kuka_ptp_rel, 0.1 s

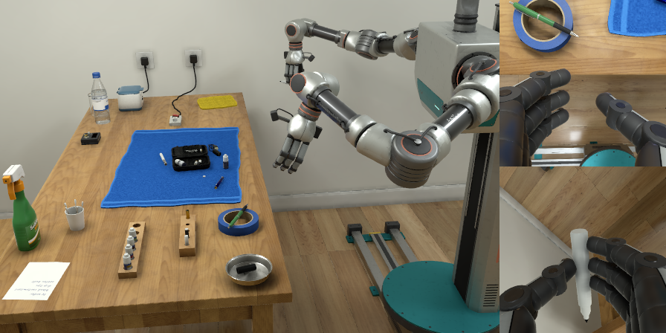R joints 46 70 -19 48 -121 102 92, 480 -758 104, -2 0 -100, 59 81 -2, 9, tips 0 -15 145, 23 12 146, 0 12 146, -23 12 147. L joints 66 46 -54 106 -121 95 -42, 598 241 153, 42 0 -91, 0 -100 0, 26, tips 0 22 144, 23 -21 147, 0 -21 147, -23 -21 147. Torso joints 599. Base. Camera 688 1633 769, 0 -91 -41, -100 1 -3

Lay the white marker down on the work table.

R: PTP_REL {A1 -0.01, A2 0.00, A3 0.01, A4 -0.08, A5 0.00, A6 -0.03, A7 -0.07}
R: GRIP(0.0)
L: GRIP(26.2)
SET_base({forward -0.1, left -0.8, turn_left 0.09})
